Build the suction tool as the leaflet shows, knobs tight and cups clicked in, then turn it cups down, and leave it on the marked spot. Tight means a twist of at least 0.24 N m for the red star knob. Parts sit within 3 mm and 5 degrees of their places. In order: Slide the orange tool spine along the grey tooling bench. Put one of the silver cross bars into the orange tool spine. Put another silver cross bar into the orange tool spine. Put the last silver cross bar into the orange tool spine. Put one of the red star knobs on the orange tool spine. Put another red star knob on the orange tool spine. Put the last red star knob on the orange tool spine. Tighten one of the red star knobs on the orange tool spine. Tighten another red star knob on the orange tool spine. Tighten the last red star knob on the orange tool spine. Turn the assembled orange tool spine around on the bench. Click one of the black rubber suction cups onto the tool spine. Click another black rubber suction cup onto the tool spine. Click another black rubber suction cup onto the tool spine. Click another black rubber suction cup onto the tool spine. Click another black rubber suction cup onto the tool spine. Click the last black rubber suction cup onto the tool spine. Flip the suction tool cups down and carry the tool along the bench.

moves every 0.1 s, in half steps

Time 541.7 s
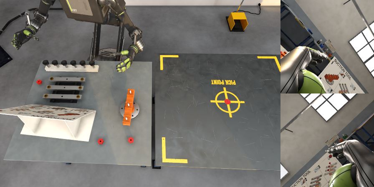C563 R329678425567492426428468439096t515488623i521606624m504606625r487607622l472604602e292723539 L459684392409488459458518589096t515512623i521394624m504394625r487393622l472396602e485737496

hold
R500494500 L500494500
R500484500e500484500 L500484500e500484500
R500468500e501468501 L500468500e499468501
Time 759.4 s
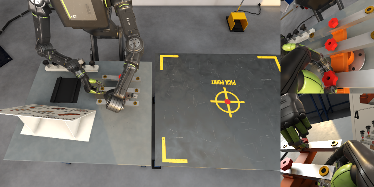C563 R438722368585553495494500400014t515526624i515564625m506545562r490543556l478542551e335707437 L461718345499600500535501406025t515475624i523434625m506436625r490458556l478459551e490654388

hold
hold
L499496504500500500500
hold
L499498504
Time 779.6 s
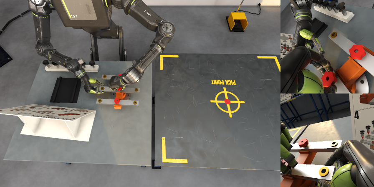C563 R438722368584553495494500400015t515525624i515563625m506545562r490543556l478542551e335707437 L463717367500600500591500460025t515474624i524434625m506433625r490459557l479459552e529657414

L494496503499606499500
L493496504499606499500e430500434
L493496504500604497500t500482495i499507498m500506498r500499499e430492440
L493496504500574497500t500492498i500503499m500502499r500499500
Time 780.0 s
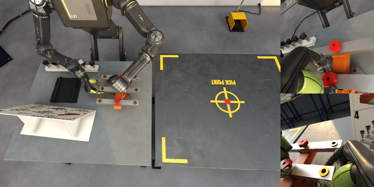C563 R438722368584553495494500400015t515525624i515563625m506545562r490543556l478542551e335707437 L463717367500600499539499408026t516475624i524434625m506434625r490458556l478458551e515657401

L494496506501534499500t499500500i500499500m500499500r500501500
Lt499502500i500497500m500496500r500501501
L496498504499494499500t498503500i500495500m500494500
L497498503499460499500t498509499i500488500m500489500r500500502l500501501
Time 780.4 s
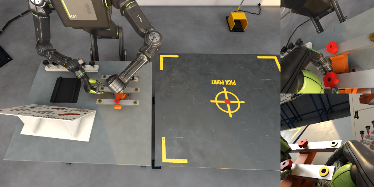C563 R438722368585553495494500400014t515525624i515563625m506545562r490543556l478542551e335707437 L462716368500600499537500407035t516479625i524430625m506429625r490459557l478458551e512657399

L499498501500422497500t498509499r500501506l501503503
L501498501500402500500m501494501r500500505l501502506e562502553
L503500500500396500500t500501500r500500503
L503498500500396500500r500500502l500500503
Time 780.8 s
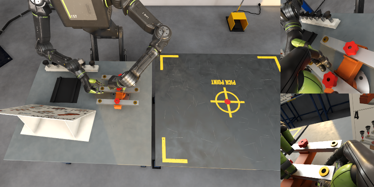C563 R438722368585553495494500400014t515525624i515563625m506545562r490543556l478542551e335707437 L462717367501600500589499455051t515487624i524421625m506421625r490459562l479460557e524658410

L501498501499396501500r500500502l500501502e561486569
L501498501499400501500r500500502l500500502
L500498503499406501500r500500502
L499498501499414501500r500500502l500500501
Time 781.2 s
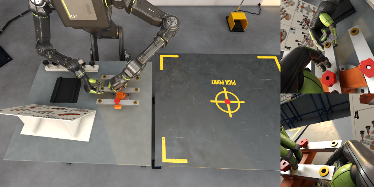C563 R438722368585553495494500400014t515525624i515563625m506545562r490543556l478542551e335707437 L462717368501600501596499527050t515486624i524421625m507421625r490460565l478461559e535655423

L499496501499422501500
L497498503500426500500r500500501e513512530
L497500503500424500500e504536527
L497500503500420500500e494556523
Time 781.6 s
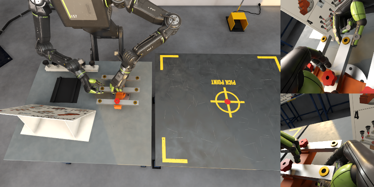C563 R438722368585553495494500400014t515525624i515563625m506545562r490543556l478542551e335707437 L462717368501600501566499575050t515486624i524421625m507421625r490460566l478461559e538657430

L499498501499416501500t500499500i500501500m500501500e483566514
L499498501499406501500t500493500i500503500m500504499r500500499
L499498501500398500500t500495500i500505500m500505500r500500501
L499496501500398497500t500496500i500505500m500505500
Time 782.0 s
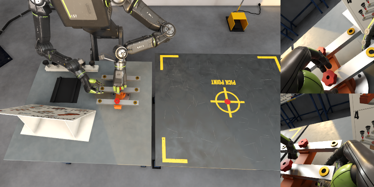C563 R438722368585553495494500400014t515525624i515563625m506545562r490543556l478542551e335707437 L462717368499600501502499600041t515481624i524425625m507425625r490460566l478461559e533671429

L497498503500408497500t500497500i500505500m500504500r500500501
L497498503500438497500t500497500i500505500m500505500
L499498504501472499500t500497500i500505500m500505500
L500498503501494499500t500496500i500505500m500505500
